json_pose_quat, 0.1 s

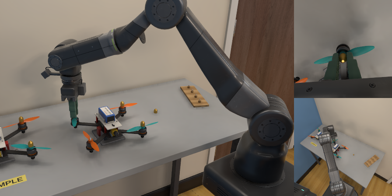R 555 402 76, 0 0 -100, 81 -58 -1, 14. Camera -379 734 624, 74 -51 -45, -56 -83 3
{"arm": {"position": [0.555, 0.402, 0.076], "rotation": [0.003, -0.889, -0.458, 0.001], "gripper": 0.014}}

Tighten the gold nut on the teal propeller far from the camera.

{"arm": {"position": [0.555, 0.401, 0.076], "rotation": [0.002, -0.889, -0.458, 0.002], "gripper": 0.029}}
